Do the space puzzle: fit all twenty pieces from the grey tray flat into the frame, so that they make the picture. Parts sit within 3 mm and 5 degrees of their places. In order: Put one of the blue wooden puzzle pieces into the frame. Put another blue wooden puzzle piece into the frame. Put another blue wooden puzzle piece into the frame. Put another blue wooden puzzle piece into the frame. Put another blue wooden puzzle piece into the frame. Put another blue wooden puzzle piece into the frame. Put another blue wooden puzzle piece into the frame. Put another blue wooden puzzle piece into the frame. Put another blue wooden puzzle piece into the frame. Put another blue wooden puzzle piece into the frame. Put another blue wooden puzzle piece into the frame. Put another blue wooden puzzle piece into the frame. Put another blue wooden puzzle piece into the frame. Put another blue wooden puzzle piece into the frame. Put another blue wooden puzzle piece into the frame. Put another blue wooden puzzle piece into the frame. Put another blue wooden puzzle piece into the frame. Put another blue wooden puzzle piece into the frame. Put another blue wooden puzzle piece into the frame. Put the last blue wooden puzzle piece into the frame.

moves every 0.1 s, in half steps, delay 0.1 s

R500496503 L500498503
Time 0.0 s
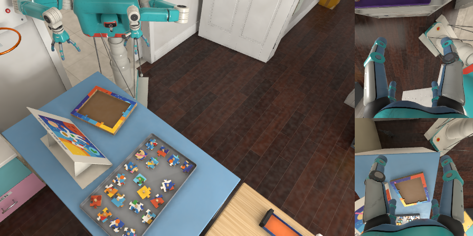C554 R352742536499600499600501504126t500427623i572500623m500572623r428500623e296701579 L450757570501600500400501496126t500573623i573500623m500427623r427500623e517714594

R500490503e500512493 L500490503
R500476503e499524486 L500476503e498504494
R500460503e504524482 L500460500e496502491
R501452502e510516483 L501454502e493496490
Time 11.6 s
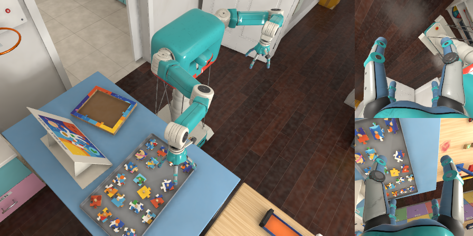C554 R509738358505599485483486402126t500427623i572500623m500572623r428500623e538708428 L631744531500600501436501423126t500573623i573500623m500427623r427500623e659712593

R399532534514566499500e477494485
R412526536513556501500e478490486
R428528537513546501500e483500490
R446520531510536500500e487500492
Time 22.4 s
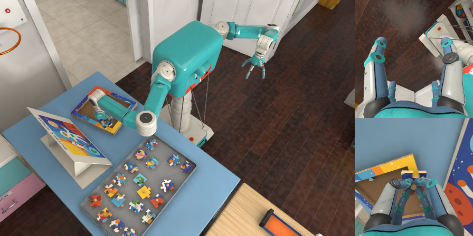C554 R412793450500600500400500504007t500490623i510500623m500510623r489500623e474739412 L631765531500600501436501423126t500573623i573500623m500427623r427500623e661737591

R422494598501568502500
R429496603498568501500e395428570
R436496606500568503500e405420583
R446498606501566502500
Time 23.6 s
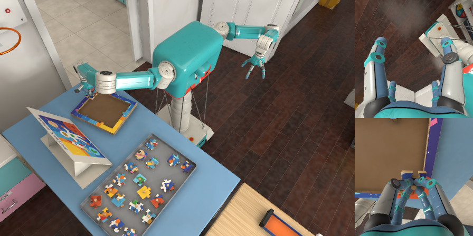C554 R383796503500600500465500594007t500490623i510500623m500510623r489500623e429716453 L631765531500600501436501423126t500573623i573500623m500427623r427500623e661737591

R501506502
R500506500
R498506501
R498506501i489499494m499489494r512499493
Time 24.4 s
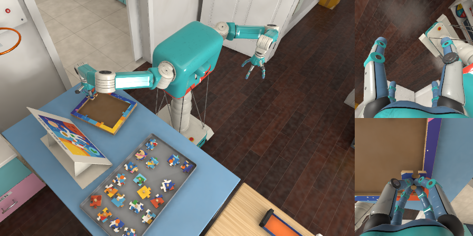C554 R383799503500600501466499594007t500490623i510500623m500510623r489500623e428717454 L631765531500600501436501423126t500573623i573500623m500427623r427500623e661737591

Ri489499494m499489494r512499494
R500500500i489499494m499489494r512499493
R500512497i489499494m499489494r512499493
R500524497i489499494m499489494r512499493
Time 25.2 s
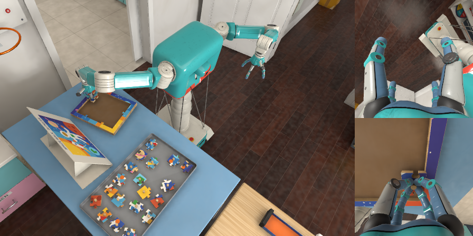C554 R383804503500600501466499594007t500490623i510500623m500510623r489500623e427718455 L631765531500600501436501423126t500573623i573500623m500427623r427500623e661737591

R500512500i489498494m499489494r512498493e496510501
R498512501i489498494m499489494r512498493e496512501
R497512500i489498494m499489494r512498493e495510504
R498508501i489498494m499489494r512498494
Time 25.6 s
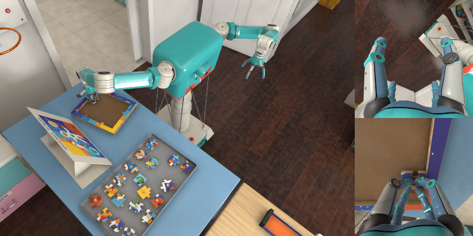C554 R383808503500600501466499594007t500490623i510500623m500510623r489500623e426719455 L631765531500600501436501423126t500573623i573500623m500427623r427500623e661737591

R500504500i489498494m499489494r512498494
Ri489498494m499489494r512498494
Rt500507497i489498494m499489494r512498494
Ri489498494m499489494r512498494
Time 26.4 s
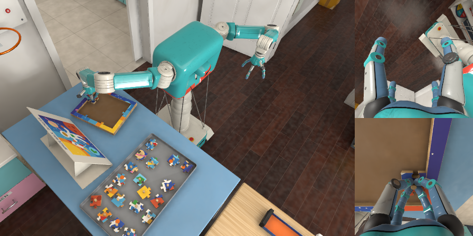C554 R383808503500600501466499594008t500490623i510500623m500511623r489500623e426720455 L631765531500600501436501423126t500573623i573500623m500427623r427500623e661737591

R500502500t500496500i503500500m500503500r497500500
R500500500t500495500i504500500m500504500r495500500
R500496500t500491500i510500500m500509500r491500500
R502488499t500491500i510500500r490500500
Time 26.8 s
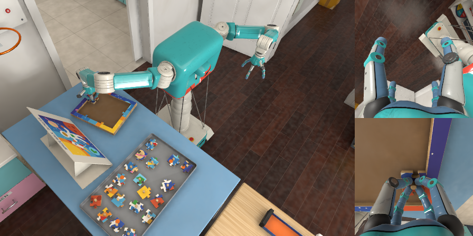C554 R383808503500600501466499594014t500486623i513500623m500514623r486500623e426720455 L631765531500600501436501423126t500573623i573500623m500427623r427500623e661737591

R500478500t500495500i506500500m500505500r495500500
R500470500t500499500
R500466500r501500500
R504466492500494500500
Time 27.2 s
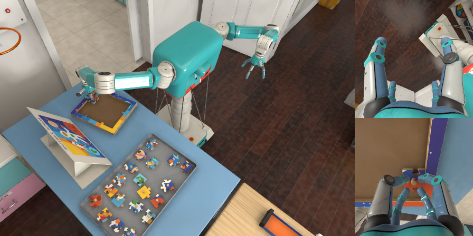C554 R383803503500600501466499594027t500479623i520500623m500520623r479500623e427719454 L631765531500600501436501423126t500573623i573500623m500427623r427500623e661737591

R512470479499488498500
R524482458499480498500
R534494438500470500500
R548500419500458500500
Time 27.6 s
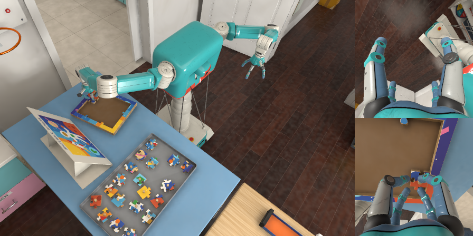C554 R386799496500600500455500589027t500480623i520500623m500520623r480500623e431718448 L631765531500600501436501423126t500573623i573500623m500427623r427500623e661737591

R560500405500450500500
R570500398502444499500
R573500396502442499500
R578500397499442498500
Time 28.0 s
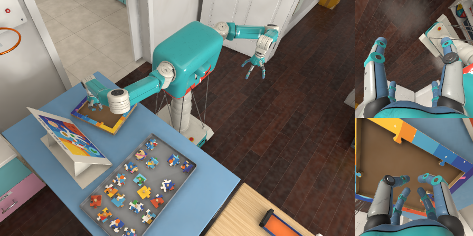C554 R399799475500600501425499566027t500480623i520500623m500520623r480500623e446722429 L631765531500600501436501423126t500573623i573500623m500427623r427500623e661737591

R582500399499442498500e619524436
R585498402499442498500e625526447
R587498405500442497500e628516462
R591500410502444499500
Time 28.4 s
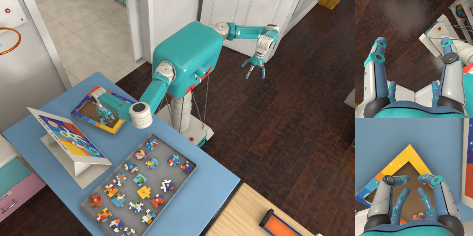C554 R417799453500600500404500528027t500480623i520500623m500520623r480500623e472727415 L631765531500600501436501423126t500573623i573500623m500427623r427500623e661737591

R595500412500442500500
R597498415499442498500
R599498419500442497500
R603500424499442498500
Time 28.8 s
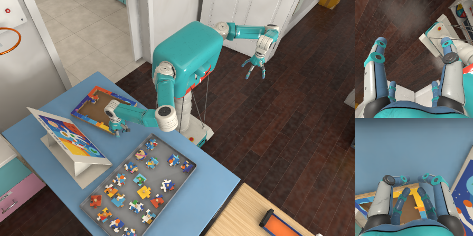C554 R437799434500600500401500485027t500480623i520500623m500520623r480500623e501727412 L631765531500600501436501423126t500573623i573500623m500427623r427500623e661737591

R608500427499442498500
R610498431500442500500
R611498435502442499500
R613500438500442497500
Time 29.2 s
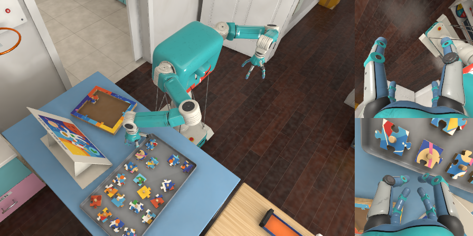C554 R460799418499600500417500445027t500480623i520500623m500520623r480500623e527726419 L631765531500600501436501423126t500573623i573500623m500427623r427500623e661737591

R617500443499442498500
R617498447499442498500
R621498452500442500500
R621498455502442499500
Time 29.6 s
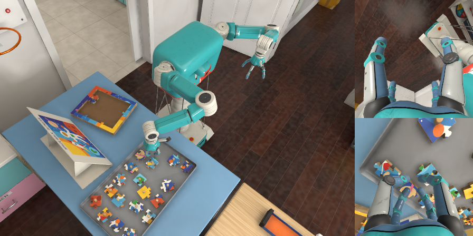C554 R485799405500600500448500415027t500480623i520500623m500520623r480500623e547725433 L631765531500600501436501423126t500573623i573500623m500427623r427500623e661737591

R621500460500442497500
R618500465499446498500
R614500470499448498500e533504550
R598502476500454497500e521498536
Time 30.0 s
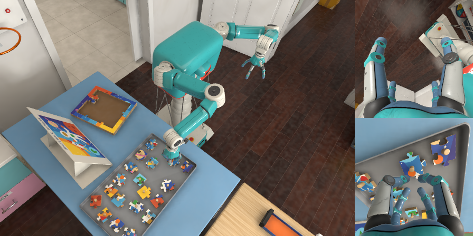C554 R511799396499600500487500401027t500480623i520500623m500520623r480500623e558726446 L631765531500600501436501423126t500573623i573500623m500427623r427500623e661737591

R580504482500462497500
R561504488500472500500
R544502493500480500500
R525504497500488500500
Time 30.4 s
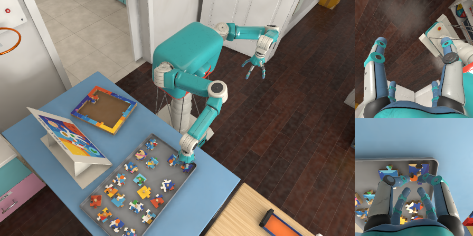C554 R528800392499600500513501401027t500480623i520500623m500520623r480500623e562727452 L631765531500600501436501423126t500573623i573500623m500427623r427500623e661737591

R513504498499494498500
R504502499499498498500
hold
hold
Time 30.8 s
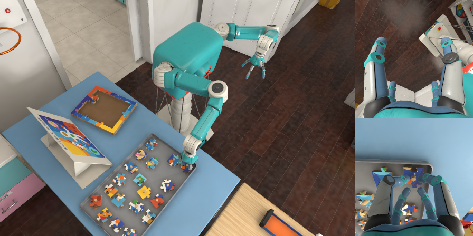C554 R530801392500600500517500402027t500480623i520500623m500520623r480500623e563728453 L631765531500600501436501423126t500573623i573500623m500427623r427500623e661737591

R500508500500500500500
R502518499
R502526499
R500526500t500504500i496500500m500496500r503500500
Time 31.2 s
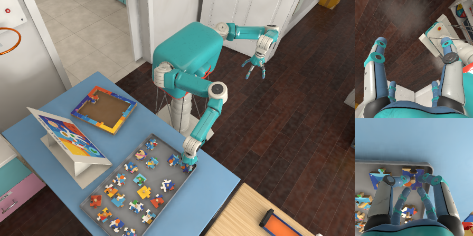C554 R531804391500600500517500402027t500480623i520500623m500520623r480500623e563730453 L631765531500600501436501423126t500573623i573500623m500427623r427500623e661737591

R498522501i495500500m500495500r504500500
R498514501t500504500
Rt500504500i495500500m500495500r504500500
Rt500504500i495500500m500495500r504500500
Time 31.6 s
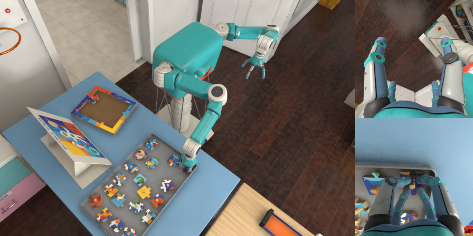C554 R531809391500600500517500402018t500484623i516500623m500516623r483500623e563733452 L631765531500600501436501423126t500573623i573500623m500427623r427500623e661737591

Rt500504500i495500500m500495500r504500500
Rt500505500i495500500m500495500r504500500
Rt500499500i495500500m500495500r505500500
R498498501i495500500m500495500r499500500
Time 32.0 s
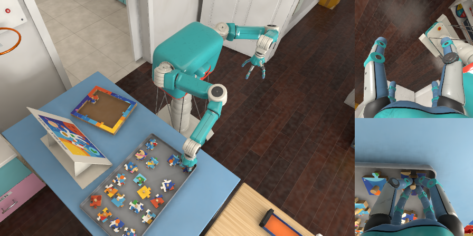C554 R531809391500600500517500402010t500488623i511500623m500511623r486500623e563733452 L631765531500600501436501423126t500573623i573500623m500427623r427500623e661737591

R498496501i494500500m500499500r499500500
R498490501t500504499i496500498m500496498r504500498
R498478501t500508497i492500495m500492495r511500495
R498462501t500507498i494500495m500493496r510500496
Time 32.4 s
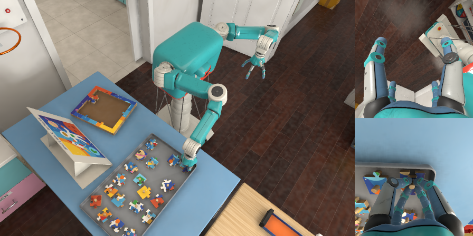C554 R531808391500600500517500402009t500486623i508500624m500509623r486500624e563733452 L631765531500600501436501423126t500573623i573500623m500427623r427500623e661737591

R498450501i493500496m500493496r510500496
R490450503500504500500t500506497i493500496m500492496
R475456506500510500500m500493496r510500495e492470496
R453468509500522500500
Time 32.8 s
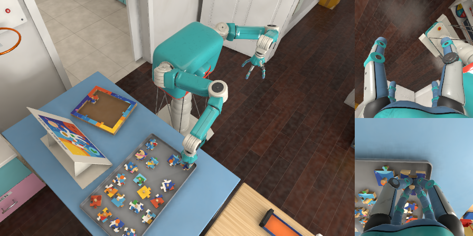C554 R529798392500600500515500401007t500488623i508500623m500508623r487500624e563728454 L631765531500600501436501423126t500573623i573500623m500427623r427500623e661737591

R432478515500532500500
R409488524500542500500
R392494528500550500500
R381498534501554502500e467494450
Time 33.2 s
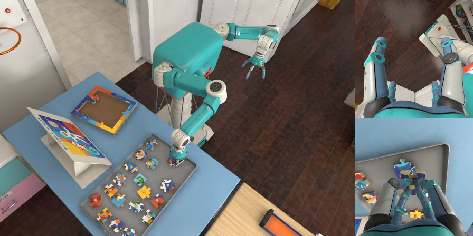C554 R513795396500600500489500401007t500488623i508500623m500508623r487500623e560724450 L631765531500600501436501423126t500573623i573500623m500427623r427500623e661737591

R378498539501556502500e456490443
R376496543498558501500
R379496545498558501500
R381496546501558502500
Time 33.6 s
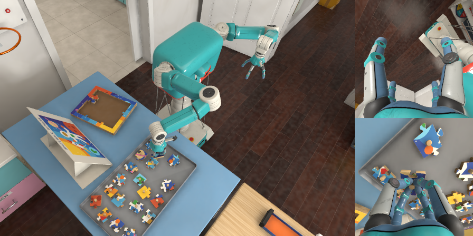C554 R488795405500600500449500414007t500488623i508500623m500508623r487500623e551722438 L631765531500600501436501423126t500573623i573500623m500427623r427500623e661738591

R381496551501556502500
R382496555498556501500
R384498559498558501500i494500497m501493496
R386498560501558502500
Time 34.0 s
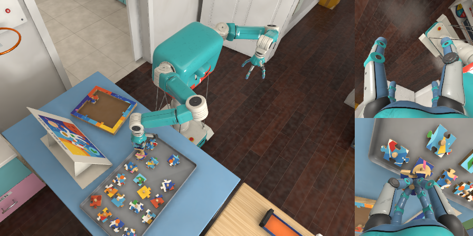C554 R463795416500600500418500443007t500488623i508500623m500508623r487500623e535723424 L631765531500600501436501423126t500573623i573500623m500427623r427500623e661737591

R388496563500558500500
R390496567500556500500
R393496570500556500500t500507497m501493497r510501495
R392496573501558502500m501493497
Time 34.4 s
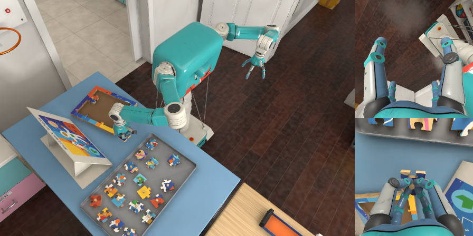C554 R439795430501600500402501482007t500488623i508500623m500508623r487500623e511725414 L631765531500600501436501423126t500573623i573500623m500427623r427500623e661737591

R394498576500558503500i494501497m501493497
R398498578500556503500m501493496
R399496582500558500500i494501497m502493496
R403496585500558500500i494501497m502493496r510501495
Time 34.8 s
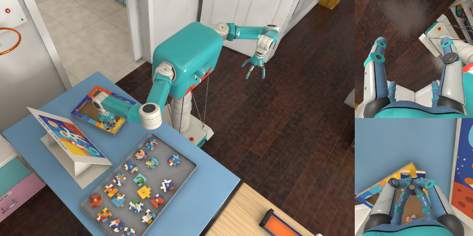C554 R417795447500600500403500525007t500488623i508500623m500508623r487500623e483725413 L631765531500600501436501423126t500573623i573500623m500427623r427500623e661737591

R405498588498558501500i494501497m502493496r510501495
R409498590500556503500i494501497m502493496r510501495
R411496591501556502500t500507496i494501497m502493496r510501495
R417498590500556500500i494501497m502492496r511501495
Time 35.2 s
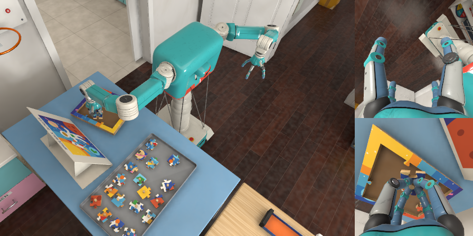C554 R398795466500600500423500563007t500488623i508500623m500508623r487500623e456723422 L631765531500600501436501423126t500573623i573500623m500427623r427500623e661737591

R423500588498552501500i494501497m502492496r511501495
R433502578500546503500m502492496r511501494
R446504566501538502500m502492496r511501494
R461506548500528500500i494501497m502492496r511501495
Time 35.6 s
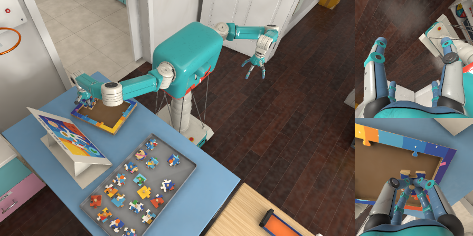C554 R382796484500600500451500587007t500488623i508500623m500508623r487500623e437720438 L631765531500600501436501423126t500573623i573500623m500427623r427500623e661737591

R473508534500520500500i494501497m502492496r511501495
R485508521501512502500i494501497m502492496r511501495
R491506511501506502500i494501497m502492496r511501495
R496506505i494501497m502492496r511501495
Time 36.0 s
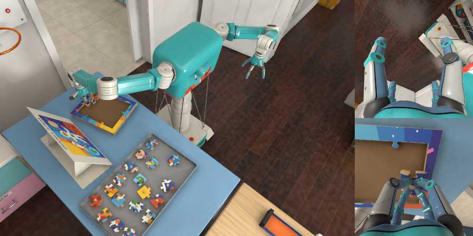C554 R377798491500600501462499593007t500488623i508500623m500508623r487500624e431720447 L631765531500600501436501423126t500573623i573500623m500427623r427500623e661737591

R498506501i493501496m502492495r511501494
R500506500i493501496m502492496r511501494
R500506500i493501496m502492496r511501494
R500506500m502493496r511501494
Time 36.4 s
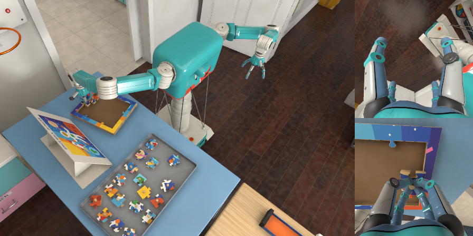C554 R377799491500600501463499593006t500488623i508500623m500508623r487500623e430721448 L631765531500600501436501423126t500573623i573500623m500427623r427500623e661737591

Ri494501497m503492496r511501495
Ri494501497m503493496r511501495
Rm503493496r511501494
Rm503493496r511501494
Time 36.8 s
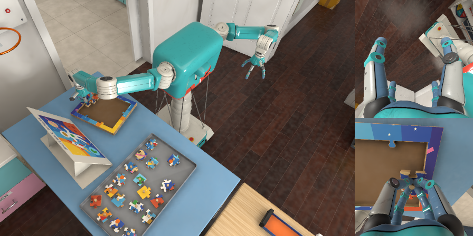C554 R377800491500600501463499593007t500488623i508500623m500508623r487500623e430721448 L631765531500600501436501423126t500573623i573500623m500427623r427500623e661737591

Rm503493496r511501494
R498498501i493501496m503493496r511501494
R496502501i493501496m503492496r511501494
R494504499499498498500i493501496m503493496r511501494
R496506501i494501497m503493497r511501495
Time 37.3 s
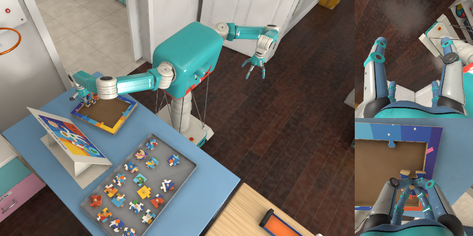C554 R377800491500600501463499593006t500488623i508500623m500508623r487500623e430721448 L631765531500600501436501423126t500573623i573500623m500427623r427500623e661737591

R498508501i494501497m503493497r511501495
R500512500i494501497m503493497r511502495
R500514500i494501497m503493496r511502495
R500514500m503493496r511502495
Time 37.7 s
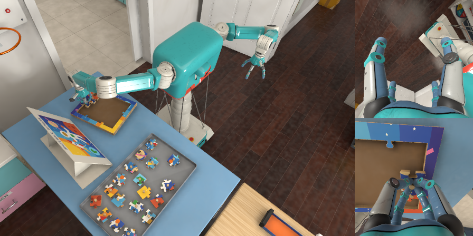C554 R376803491500600500462500593006t500488623i508500623m500508623r487500623e429721450 L631765531500600501436501423126t500573623i573500623m500427623r427500623e661737591

R498512501m503493496r511502495
R498512501m503493497r511502495
R500512500m503493497r511502495
R500512500m503493496r511502494
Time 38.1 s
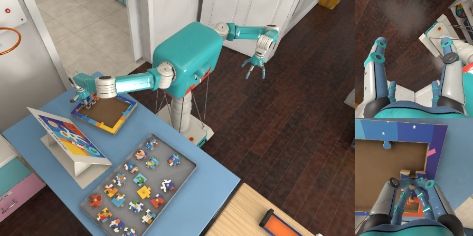C554 R376806491501600500462500593006t500488623i507500623m500507623r487500624e428722450 L631765531500600501436501423126t500573623i573500623m500427623r427500623e661737591

R498514501t500509496i493501497m503493496r513501493
R498508501i493501496m503492495r513502493
Rm503492496r512502494
Rt500509495i491501495m504491495r513502493
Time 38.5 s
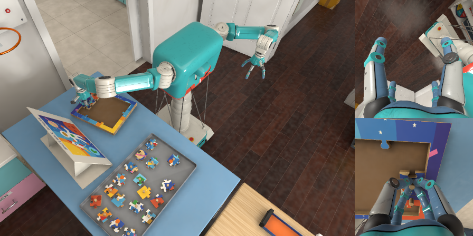C554 R376808491500600500462500593006t500488623i508500623m500508623r488500623e428723451 L631765531500600501436501423126t500573623i573500623m500427623r427500623e661737591

Ri491501495m504490494r514502493
Rt500507497i493501497m503492496r510501495
Rt500502499i498500499m501497499r504500499
R500500500t500499500i501500500m500501500r499500500
R500498500t500498500i502500500m500502500r498500500
Rt500497500i503500500m500504500r496500500
R500496500t500496500i504500500m500505500r496500500
R500494500t500492500i510500500m500510500r492500500
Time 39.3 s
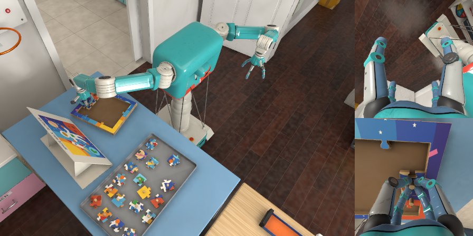C554 R376808491500600500462500593012t500485623i510500623m500510623r485500623e428723451 L631765531500600501436501423126t500573623i573500623m500427623r427500623e661737591

R498486501t500495500r495500500
R498478501t500498500r497500500
R500470500
R502466499
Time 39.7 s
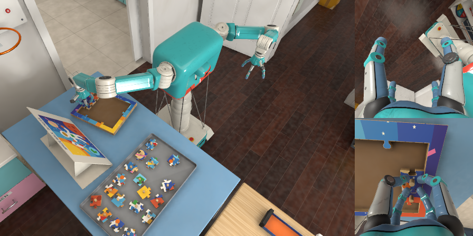C554 R376805491500600500462500593026t500479623i519500623m500519623r480500623e428722450 L631765531500600501436501423126t500573623i573500623m500427623r427500623e661737591

R507468493500496500500
R517474483500492500500
R535486467500486500500
R554494451500478500500
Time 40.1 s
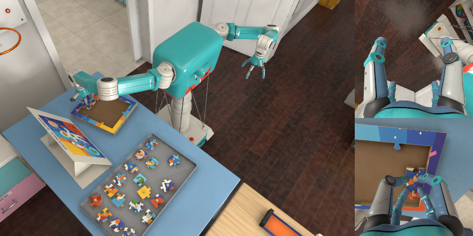C554 R379799489500600500458500591026t500480623i520500623m500519623r480500623e431721446 L631765531500600501436501423126t500573623i573500623m500427623r427500623e661737591

R568498434500470500500
R582500422500464500500
R590500413502462499500e600516413
R595500409502460499500e610518421
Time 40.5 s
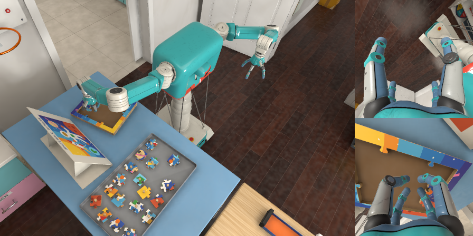C554 R394799473499600500438500579026t500480623i520500623m500520623r480500623e444721431 L631765531500600501436501423126t500573623i573500623m500427623r427500623e661737591

R595500409500460497500
R597500408499460498500
R595498409499460498500
R595498409500458500500
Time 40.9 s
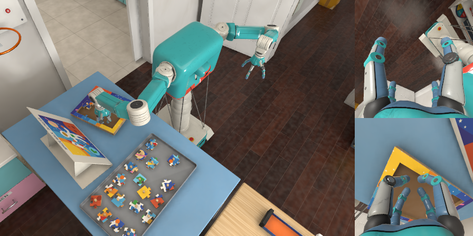C554 R415799453500600500418499557026t500480623i520500623m500520623r480500623e469724416 L631765531500600501436501423126t500573623i573500623m500427623r427500623e661737591

R595500409500458500500
R595500409500460497500
R595498407500460497500
R597498408499460498500
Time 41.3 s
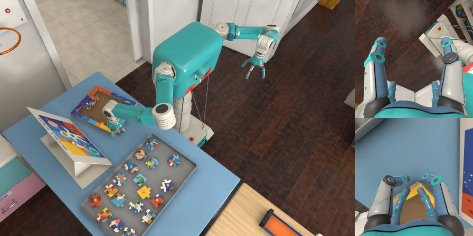C554 R435799433500600501404500529026t500480623i520500623m500520623r480500623e498724412 L631765531500600501436501423126t500573623i573500623m500427623r427500623e661737591

R595500409499460498500
R595500409499460498500
R593500411500460500500
R595498409500460500500
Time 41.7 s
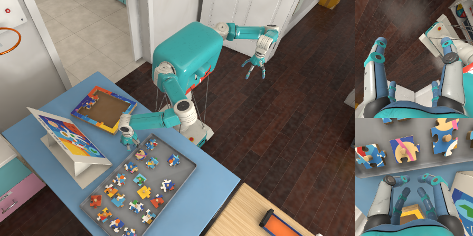C554 R455799413500600500400500500026t500480623i520500623m500520623r480500623e522723417 L631765531500600501436501423126t500573623i573500623m500427623r427500623e661737591

R595498409500460497500
R594498408500460497500
R594500408499460498500
R595500409499458498500
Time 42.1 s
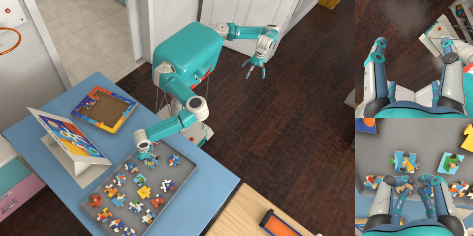C554 R476799393500600501405500470026t500480623i520500623m500520623r480500623e536725424 L631765531500600501436501423126t500573623i573500623m500427623r427500623e661737591

R593500413499460498500
R586500418499464498500e512516506
R573500430500468500500e502512499
R560500442500474500500e498510494
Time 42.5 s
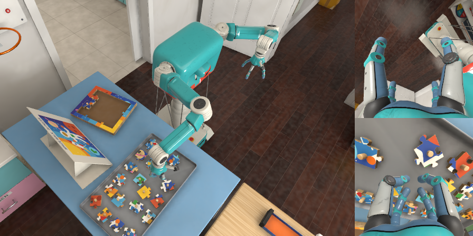C554 R495799374500600501417500444026t500480623i520500623m500520623r480500623e541729427 L631765531500600501436501423126t500573623i573500623m500427623r427500623e661738591

R544502456499480498500
R532502469499486498500
R519502482499492498500
R509500491499496498500
